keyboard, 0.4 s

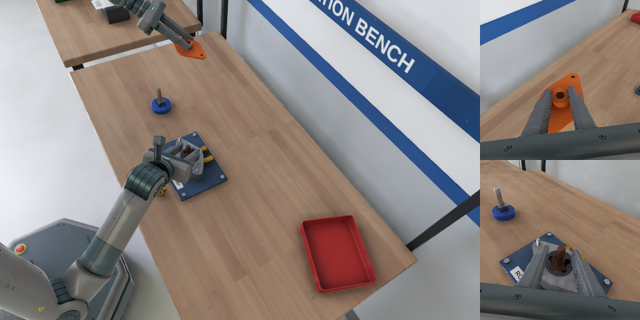R -94 830 605, 29 56 78, 94 0 -34, 44. L -124 734 996, 81 58 -12, -15 0 -99, 31. Camera 910, 6 82 57, 100 -8 0

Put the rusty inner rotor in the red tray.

R> x43 L> x30
